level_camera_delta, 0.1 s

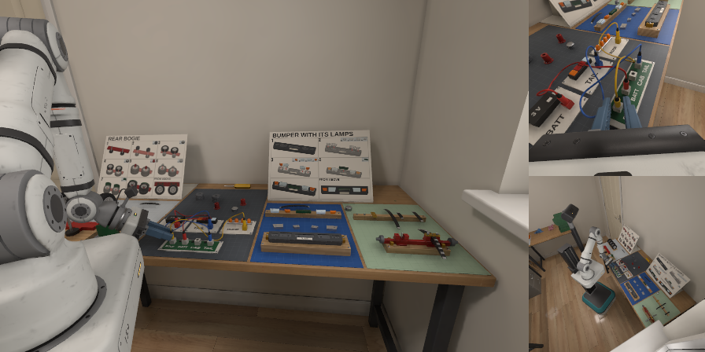R -306 386 630, 77 58 27, 34 -1 -94, 20. Base. Camera 425, -1 32 95, 100 4 0

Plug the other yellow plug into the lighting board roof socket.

R495496498 B500500500
